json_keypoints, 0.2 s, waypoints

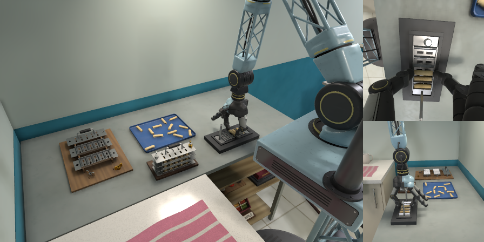R 495 -40 876, 0 0 -100, 100 -8 0, 46, tips 0 -35 176, 30 121 160, 0 34 178, -30 115 165. Base. Camera -162 745 1590, 67 -49 -56, -58 -82 1
{"arm": {"points": [495.1, -39.9, 995.7, 461.8, -37.3, 875.8, 527.4, -42.7, 875.6], "thumb": [0.0, -35.1, 175.7], "index": [30.3, 121.1, 160.3], "middle": [0.0, 34.0, 178.3], "ring": [-30.3, 115.4, 164.8]}, "base": [0.0, 0.0, 0.000]}

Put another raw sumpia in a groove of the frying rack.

{"arm": {"points": [494.9, -39.3, 996.7, 462.8, -37.4, 876.9, 525.0, -42.9, 876.4], "thumb": [0.0, -33.5, 175.1], "index": [30.3, 120.8, 160.6], "middle": [0.0, 32.2, 178.0], "ring": [-30.3, 120.8, 160.0]}}
